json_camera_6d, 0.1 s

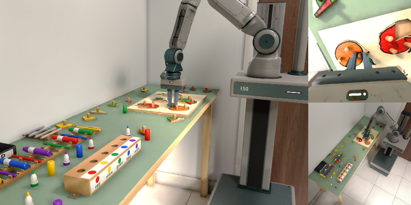R 89 7 1395, -1 97 24, -88 -12 46, 19. Base. Camera 369, 1 -97 -24
{"arm": {"position": [0.089, 0.007, 1.395], "rotation": [-0.473, 0.208, -0.856, -0.881, -0.118, 0.458], "gripper": 0.019}, "base": [0.000, 0.000, 0.000]}

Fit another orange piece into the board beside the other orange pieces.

{"arm": {"position": [0.088, 0.008, 1.395], "rotation": [-0.472, 0.206, -0.857, -0.881, -0.121, 0.457], "gripper": 0.030}, "base": [0.000, 0.000, 0.000]}
